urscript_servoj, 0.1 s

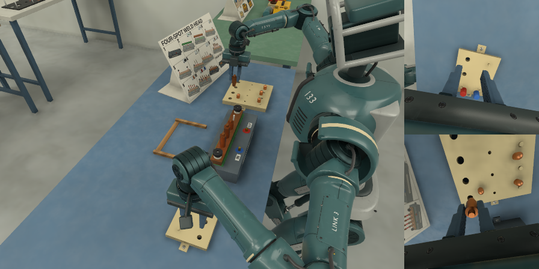R joints 120 63 -116 111 -77 86 -46, 416 -304 120, 0 0 -100, -100 0 0, 22. L joints 113 90 -102 122 -85 100 -58, 329 401 121, 0 1 -100, 100 1 0, 35. Torso joints 348. Base. Camera 184 723 736, 26 -69 -68, -94 -35 -1
servoj([2.0927, 1.1079, -2.0286, 1.9368, -1.3500, 1.5089, -0.8038]) # right
rq_move(205) # right
servoj([1.9708, 1.5739, -1.7745, 2.1233, -1.4753, 1.7468, -1.0077]) # left
rq_move(173) # left
set_torso([0.348])
set_base([0.000, 0.000, 0.0000])

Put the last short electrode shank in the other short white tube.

servoj([2.1263, 1.0030, -2.0102, 2.0148, -1.2850, 1.4891, -0.6393]) # right
rq_move(254) # right
servoj([1.9718, 1.5738, -1.7734, 2.1231, -1.4742, 1.7481, -1.0076]) # left
set_base([0.000, 0.000, 0.0002])
